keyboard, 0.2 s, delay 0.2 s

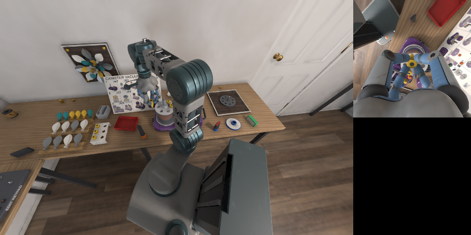R -148 470 493, 0 100 0, 16 0 99, 22, tips 0 -20 157, 19 0 158, 0 21 157, -21 0 157. Base. Head -69 52. Camera 778, 0 79 62, 100 0 0

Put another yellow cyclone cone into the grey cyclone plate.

> d29 f18 w6 x15
